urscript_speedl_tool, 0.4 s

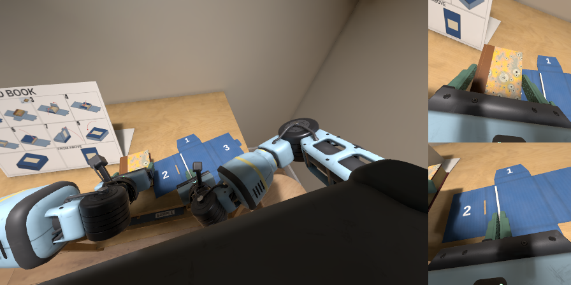R -90 490 231, -38 57 73, 88 -1 47, 4. L -257 422 208, -28 64 71, 93 1 36, 96. Base. Camera 507, 0 79 61, 100 0 0

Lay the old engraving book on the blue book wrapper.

speedl(in_tool([-0.013, -0.006, -0.018, 0.01, 0.01, 0.00]), a=5) # right
rq_move(196) # right
speedl(in_tool([0.000, 0.000, 0.000, 0.00, 0.00, 0.00]), a=5) # left
rq_move(57) # left
set_base([0.000, 0.000, 0.000])
